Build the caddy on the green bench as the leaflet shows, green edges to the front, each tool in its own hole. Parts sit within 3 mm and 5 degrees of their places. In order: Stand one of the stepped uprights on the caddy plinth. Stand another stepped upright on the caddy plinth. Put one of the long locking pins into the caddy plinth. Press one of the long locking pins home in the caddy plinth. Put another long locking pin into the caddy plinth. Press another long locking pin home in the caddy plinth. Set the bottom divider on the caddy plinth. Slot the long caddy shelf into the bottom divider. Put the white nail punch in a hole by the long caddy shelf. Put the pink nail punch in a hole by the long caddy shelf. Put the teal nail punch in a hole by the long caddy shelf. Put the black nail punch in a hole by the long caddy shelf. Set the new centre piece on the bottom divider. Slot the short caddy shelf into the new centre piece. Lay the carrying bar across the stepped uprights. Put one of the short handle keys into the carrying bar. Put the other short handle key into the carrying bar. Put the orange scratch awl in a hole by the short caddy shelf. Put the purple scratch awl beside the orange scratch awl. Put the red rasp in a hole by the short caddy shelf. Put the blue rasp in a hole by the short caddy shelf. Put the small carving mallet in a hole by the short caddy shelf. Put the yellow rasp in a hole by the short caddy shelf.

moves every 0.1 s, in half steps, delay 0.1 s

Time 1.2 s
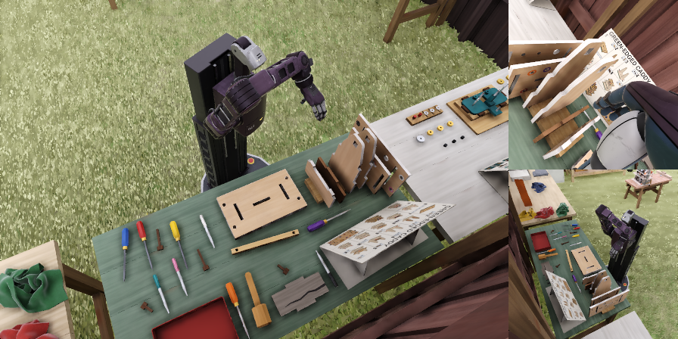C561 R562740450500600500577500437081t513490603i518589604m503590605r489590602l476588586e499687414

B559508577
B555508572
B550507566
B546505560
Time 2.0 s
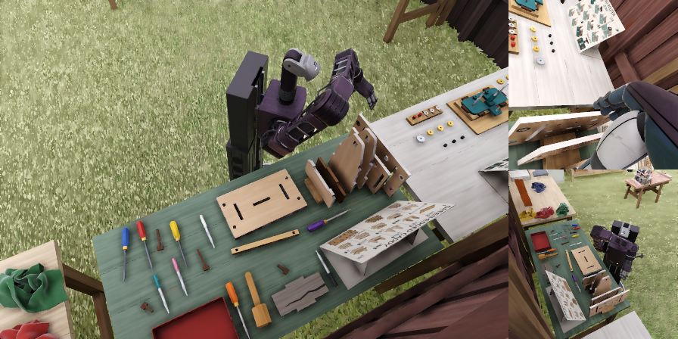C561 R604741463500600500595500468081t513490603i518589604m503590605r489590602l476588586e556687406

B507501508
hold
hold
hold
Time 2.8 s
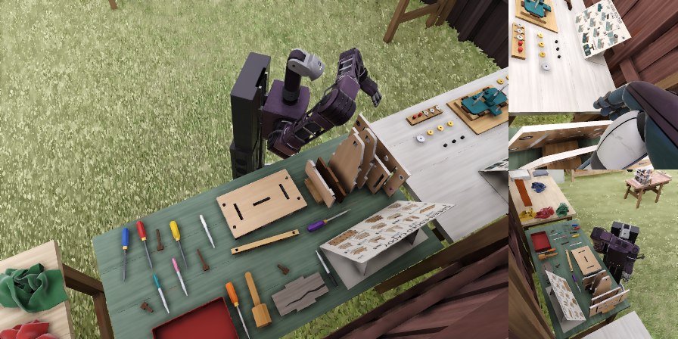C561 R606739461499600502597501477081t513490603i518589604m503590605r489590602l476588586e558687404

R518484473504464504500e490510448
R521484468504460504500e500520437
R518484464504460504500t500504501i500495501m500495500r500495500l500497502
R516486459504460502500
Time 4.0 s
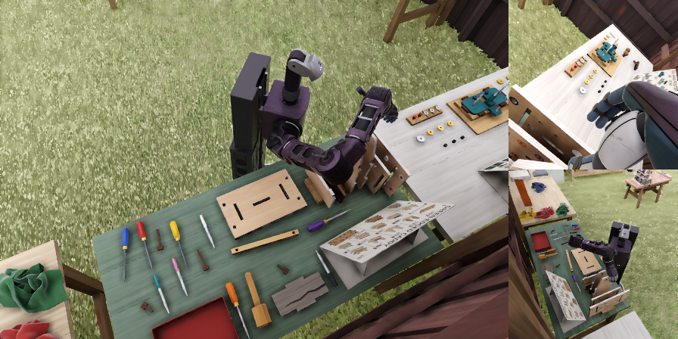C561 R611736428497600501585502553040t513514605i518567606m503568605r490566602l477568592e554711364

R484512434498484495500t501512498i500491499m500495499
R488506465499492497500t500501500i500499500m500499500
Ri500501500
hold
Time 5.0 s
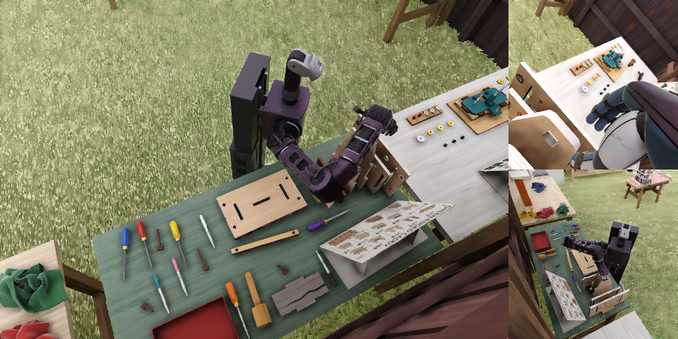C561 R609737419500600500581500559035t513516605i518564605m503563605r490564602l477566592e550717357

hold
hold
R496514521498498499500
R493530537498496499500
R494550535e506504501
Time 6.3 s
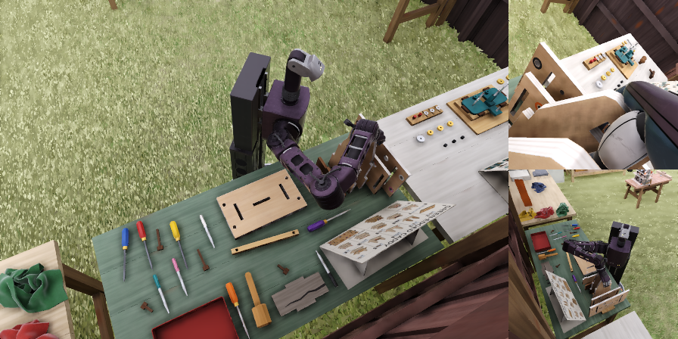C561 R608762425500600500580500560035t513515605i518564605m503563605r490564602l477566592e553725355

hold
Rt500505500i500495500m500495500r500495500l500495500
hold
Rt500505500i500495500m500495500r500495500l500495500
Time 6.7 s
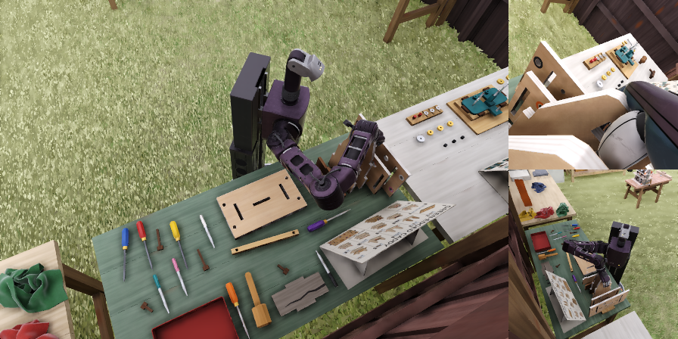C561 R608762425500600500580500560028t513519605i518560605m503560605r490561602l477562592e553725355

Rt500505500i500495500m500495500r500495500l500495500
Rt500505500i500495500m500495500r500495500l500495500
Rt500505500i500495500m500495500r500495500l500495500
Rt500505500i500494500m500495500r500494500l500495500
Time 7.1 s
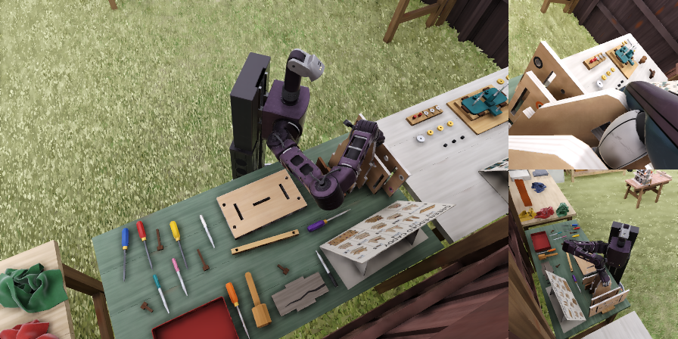C561 R608762425500600500580500560019t513524605i518555605m503554605r490556602l476557592e553725355

Rt500501500i500494500m500495500r500495500l500494500
Ri500494500m500495500r500494500l500494500
Ri500494500m500495500r500494500l501494500
Ri500498500m500495500r500494500l501494500
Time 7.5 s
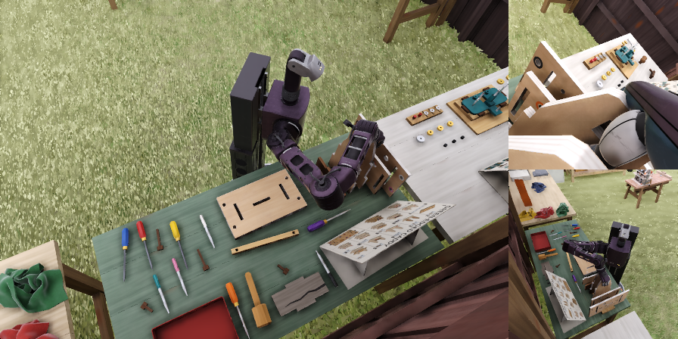C561 R608762425500600500580500560011t513524605i518548606m503548605r490548603l476549592e553725355

Ri500500499m500495499r500494500l500495500
Rt500510497i500494498m500499499r500494500l500495500
Rt502525491i499486495m500496497
Rt504535483i498480491m501492495
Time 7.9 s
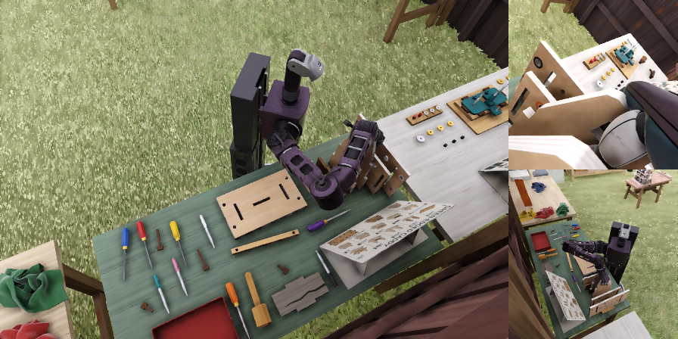C561 R608762425500600500580500560008t513525605i518547606m503545605r489542603l476543592e553725355

Rt504537480i498478489m501491495r501495497
Ri498477489m500490495r502492496l500499500
hold
R501490503i498477488e495492502
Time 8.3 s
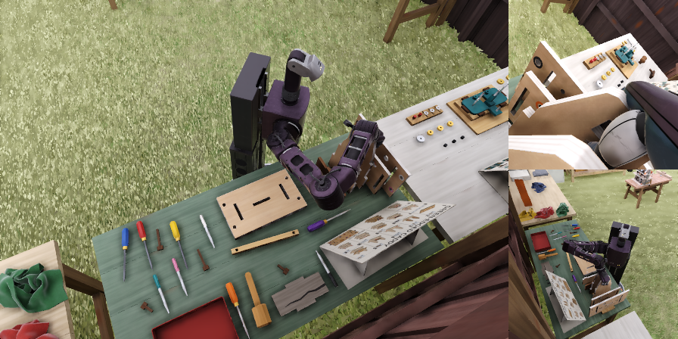C561 R608762425500600500580500560006t514527604i518547606m502544604r490541603l477542592e553725355

R501472503r501493496e493482505
R499452502
R498442504
R498442504
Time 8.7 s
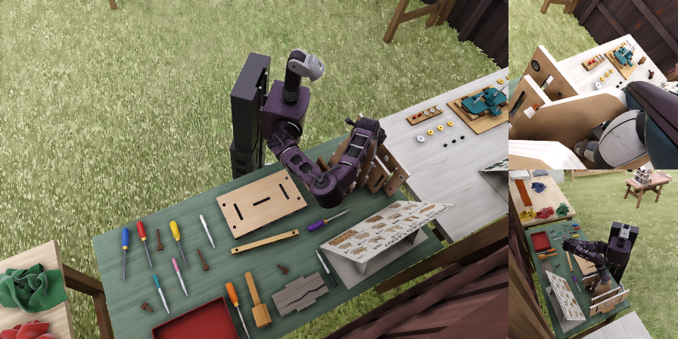C561 R608754424500600500580500561005t514527604i518547606m501543604r489540602l477541592e552721356

R501446503
R499460502
hold
R498494504
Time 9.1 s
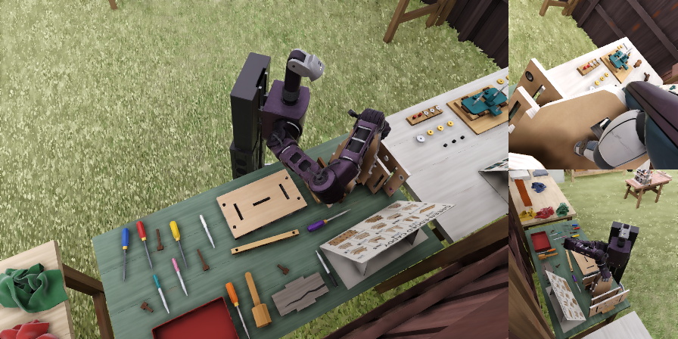C561 R608747424500600500580500560005t514527604i518547606m501543604r489540602l477541592e552719357

Rt501536481i498476488r501495498
hold
hold
R499494502
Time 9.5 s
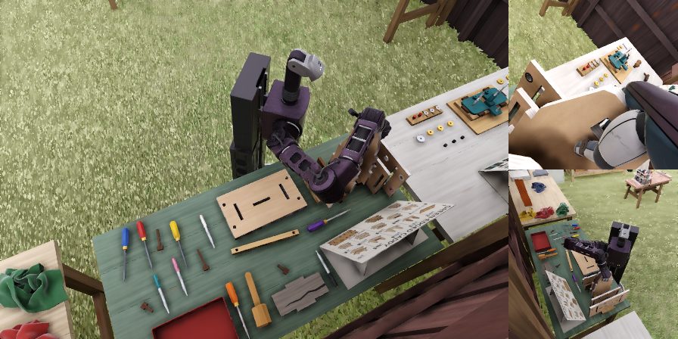C561 R608747425500600500580500560005t514527604i518547606m501543604r489540602l477541592e552719357

R499486502e496486500
R499478502e496476500
R500470504e498468499
R500462504e501464498
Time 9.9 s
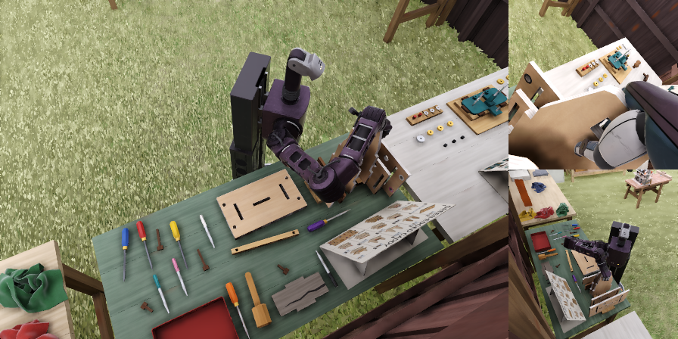C561 R608744424500600500580500560005t514527604i518547606m501543604r489540603l477541592e551715357

R500452504e500456500
R499446502e498454499
R499444502t500536481i498476487r502494497e497454501
R499450502e498456499
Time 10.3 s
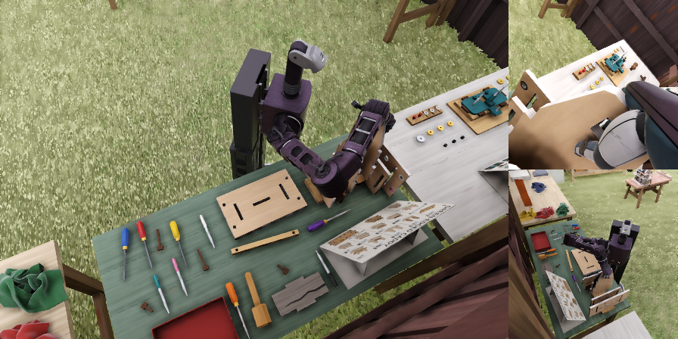C561 R608734425500600500580500560005t514527604i518547606m501543604r489540603l477541592e552706358

R498452504e498456499
R498456504e498458499
R498458504e498460499
R499460502e499462497
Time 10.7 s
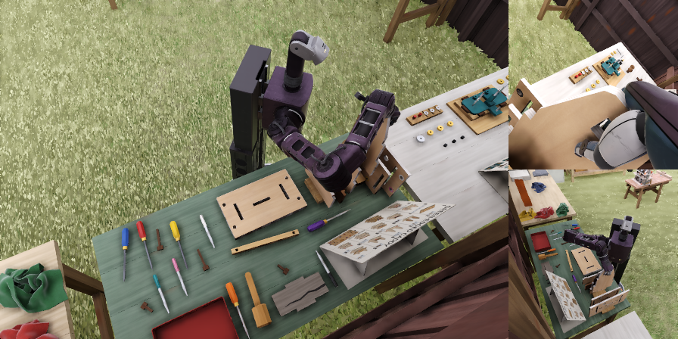C561 R608724425500600500580500560005t514527604i517546606m501543604r490540603l477541592e551697358

R499456502e499458497
R501454503e498454499
R500452504e498454499
R498454504e498456499
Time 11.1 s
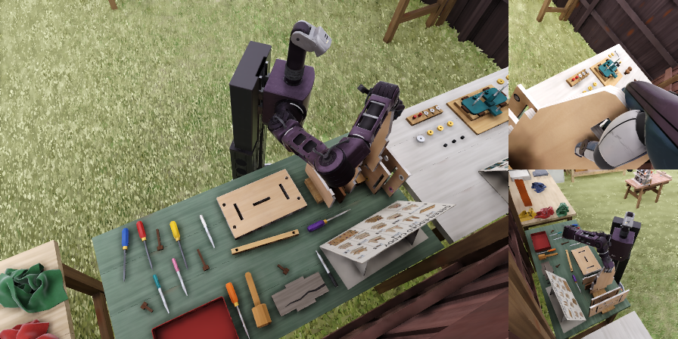C561 R608717424500600500580500560005t514527604i517546606m501543604r490540603l477541592e552688358

R498454504t499536481m503491495e498456499
R498454504e498456499
R498454504e500456500
R498456504m501493496e499458497
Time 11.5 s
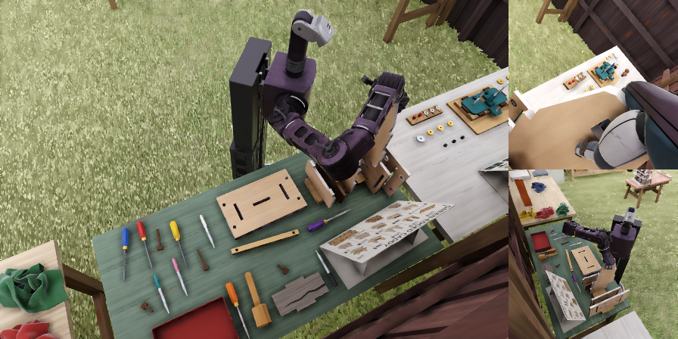C561 R608708424500600500580500560006t513527604i517546606m503544604r490541603l477541592e552679358

R501454503e498456499
R501454503e498458499
R498454504e498458499
R498458504e499458497
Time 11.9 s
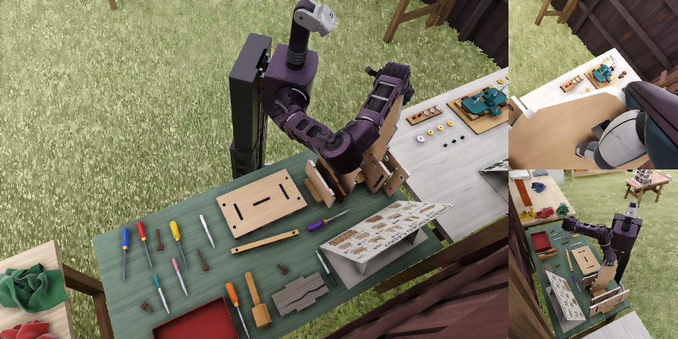C561 R608699424500600500580500560006t513527604i517546606m503544605r490541603l477541592e552671358

R498452504e498454499
R501452503e498454499
R498452504e498456499
R498456504e498458499
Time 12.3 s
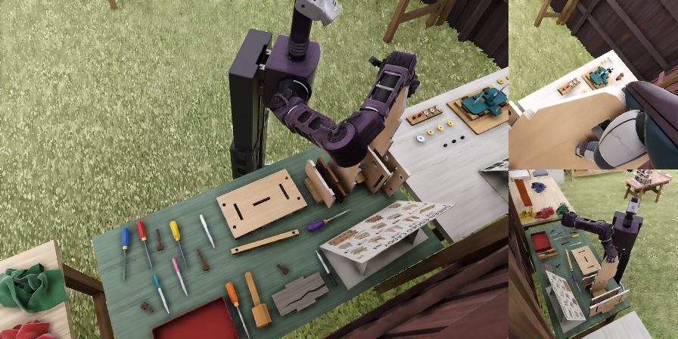C561 R608689424500600500580500560006t513527604i517546606m503544605r490541603l477541592e552662358

R498456504e498460499
R501458503e498460499
R500458504e499460497
R498456504e499458497
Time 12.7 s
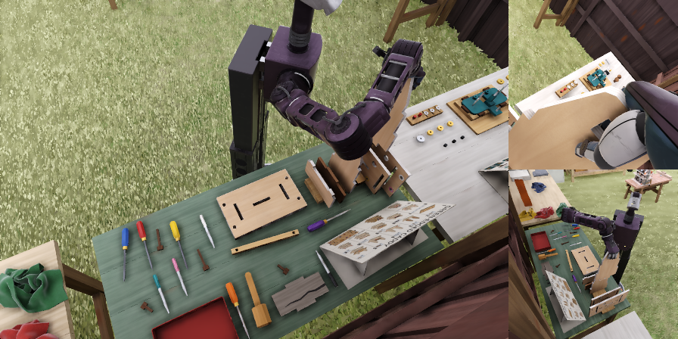C561 R608682424500600500580500560006t513527604i517546606m503544605r490541603l477541592e552654358

R498454504e498456499
R498456504e498458499
R498462504e499460497
R498472504e497466496
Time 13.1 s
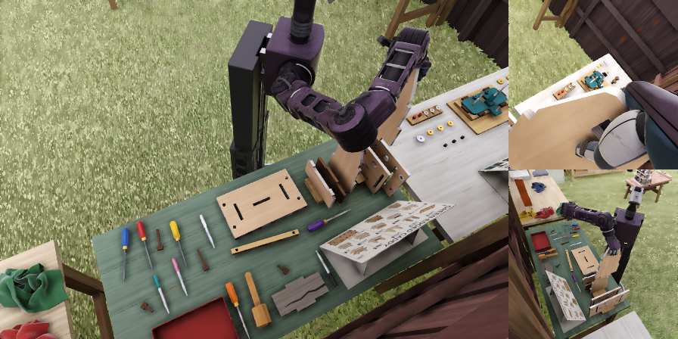C561 R608673424500600500580500560006t513527604i517546606m503544605r490541603l477541592e552645358

R501482503e497478496
Re499492497
hold
R498496504
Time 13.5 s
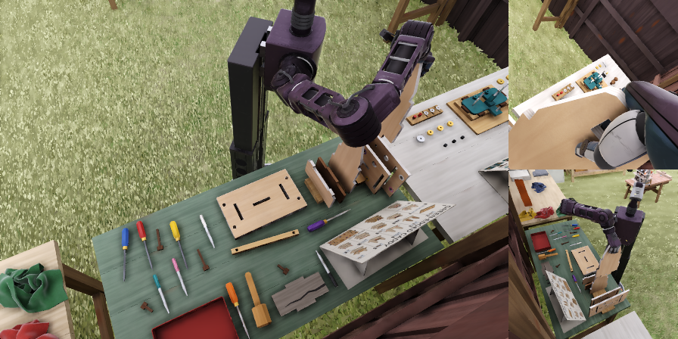C561 R608671424500600500580500560006t513527604i517546606m503544605r490541603l477541592e552642357

hold
hold
B500501498
B499504490
B499509477
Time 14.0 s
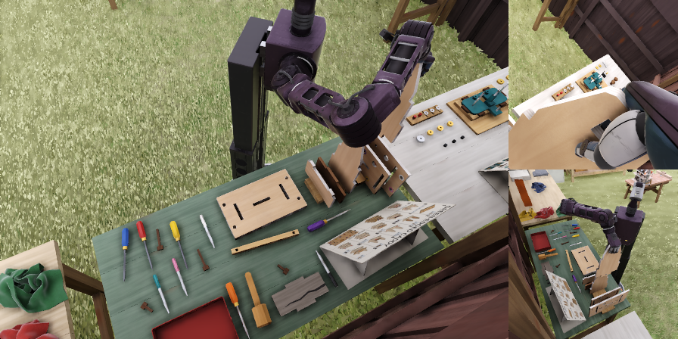C561 R608671424500600500580500560006t513527604i517546606m503544605r490541603l477541592e550642358

B499513465
Rt499536481m501493497r501493496 B498518453
B497522444
B497525436
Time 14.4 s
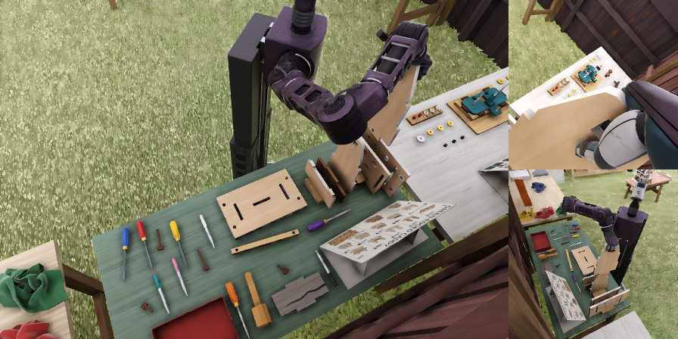C561 R604671420500600500586500550006t513527604i517546606m503544605r490541603l477541592e538642362

B498526430
B498528425
B498530423
B497530424
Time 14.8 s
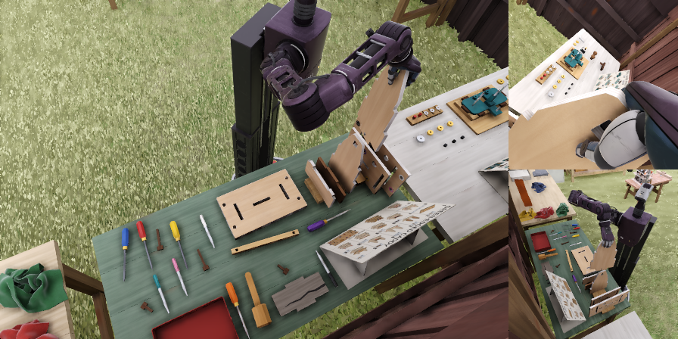C561 R594671414500600500596500528006t512527604i517546606m503544605r490542603l477541592e518642372

B497528426
B498526430
B498524437
B498521446
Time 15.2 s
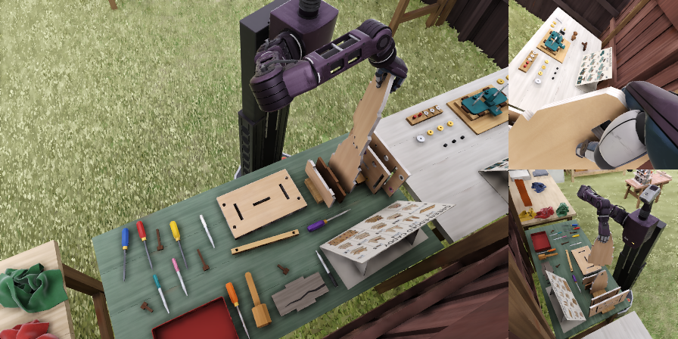C561 R587671412500600500600500509006t512527604i517546606m503544605r490542603l477541592e502642386

B498517457
B499512468
B499507480
B499503491
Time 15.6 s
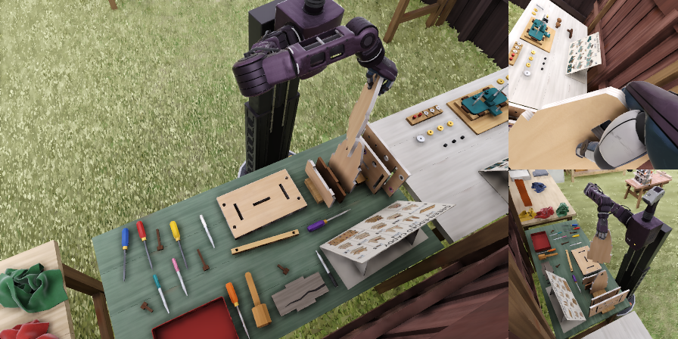C561 R582671411500600500600500497006t512527604i517546606m503544605r490542603l477541592e495642394

B498502492
B495505482
B491508469
B487512457
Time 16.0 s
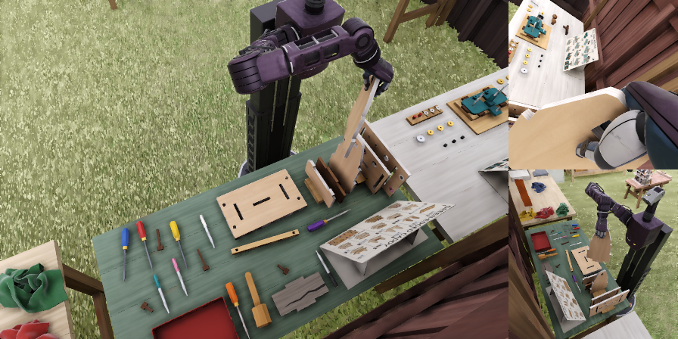C561 R578671409500600500600500493006t512527604i517546606m503544605r490542603l477541592e491642399

B485515446
B483518437
B481519431
B480520427
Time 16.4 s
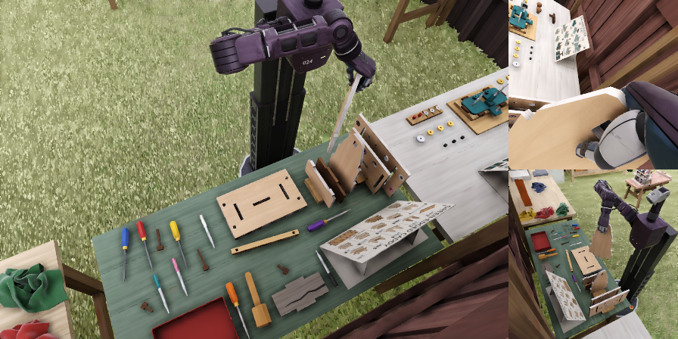C561 R566671415500600500597500476006t512527604i517546606m503544605r490542603l477541592e477642419

B480521424
B480522423
B480521425
B481520430
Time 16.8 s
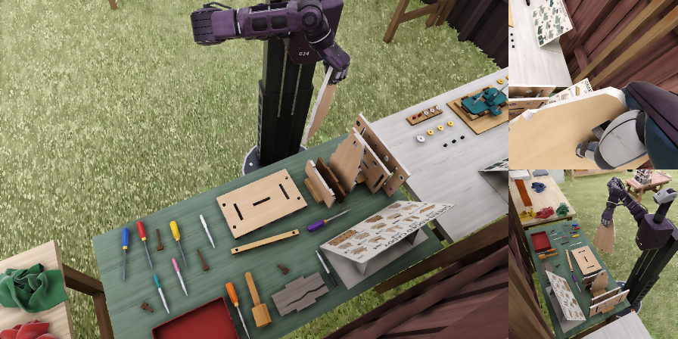C561 R548671424500600500588500452006t512527604i517546606m503544605r490542603l477541592e464642447

B483517438
B485515446
Rt501535481r501492495 B488512456
B491509467
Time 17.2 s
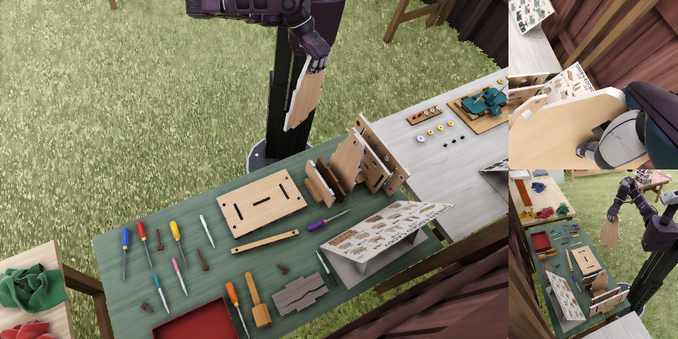C561 R539671432500600500580500439006t512527604i517546606m503544605r490542603l477541592e459642469

B494505480
B498502493
hold
hold
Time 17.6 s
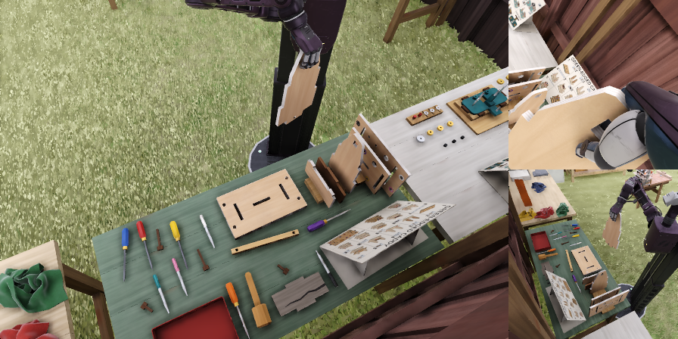C561 R537671435500600500576500435006t512527604i517546606m503544605r490542602l477541592e459642474

hold
hold
Rt501535482r500493496
hold
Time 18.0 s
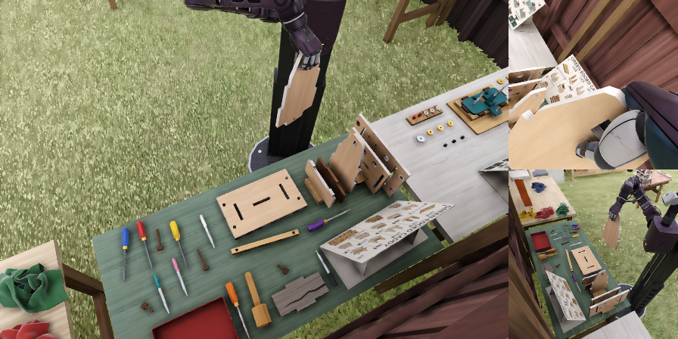C561 R537671434500600500576500436006t512527604i517546606m503544605r490542602l477541592e459642474

hold
Rr502495497
hold
hold
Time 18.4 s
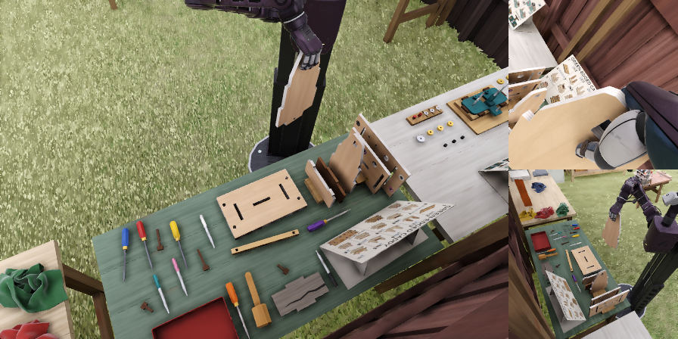C561 R537671434500600500576500436006t512527604i517546606m503544605r489542602l477541592e459642474

R496506491500510500500
R487514478500522500500
R477524466500532500500
R471530459500536500500
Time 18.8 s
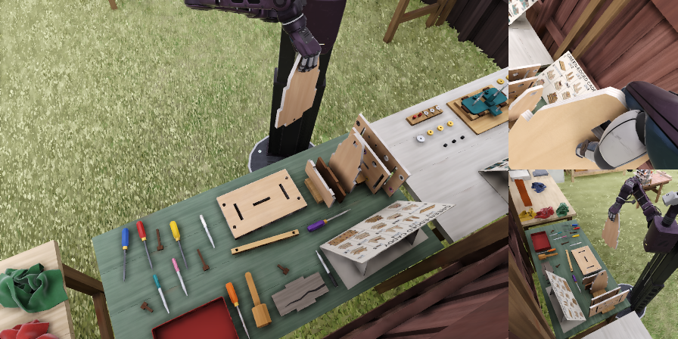C561 R535673431500600500570500429006t512527604i517546606m503544605r489542602l477541592e458643474

R469532455500538500500
R467534454498540499500
R464536455498540499500
R463540457500540500500e496508500
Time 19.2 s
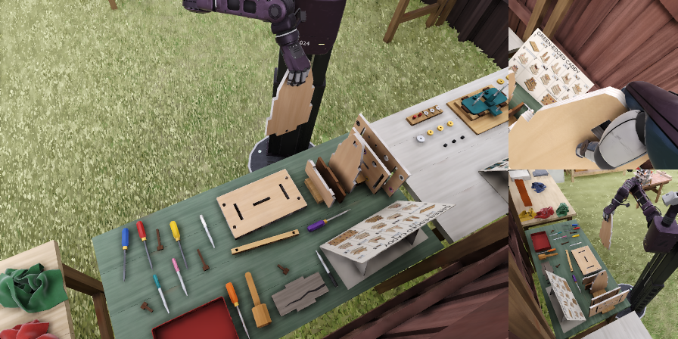C561 R528680422501600500549500413006t512527604i517546606m503544605r489542602l477541592e457646474

R462540459500540500500
R462542459498540499500
R461544458498540499500
R458546459500540500500
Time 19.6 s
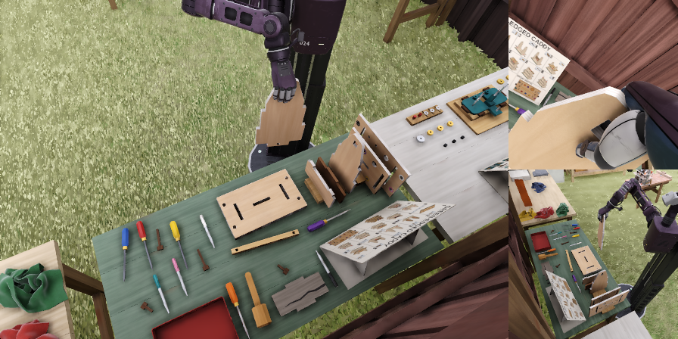C561 R519689413502600500523499403006t512527604i517546606m503544605r489542602l477541592e456648473

R458550459500540500500
R456552458499540502500
R455556460499540502500
R455556460498540499500
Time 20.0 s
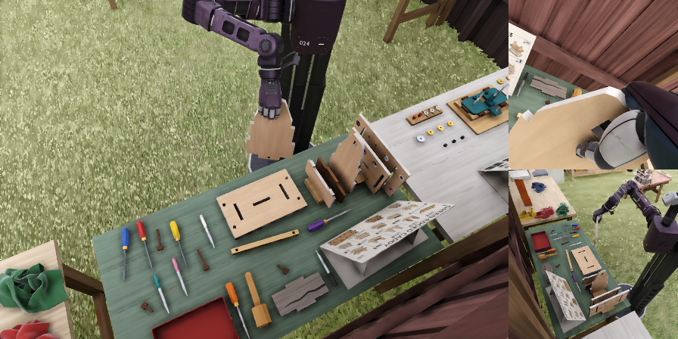C561 R510699404502600500495500400006t512527604i517546606m503544605r489542602l477541592e457652469

R454560462498540499500e505522480
R453564461498540499500e509522478
R454566462498540499500
R455568460498540499500
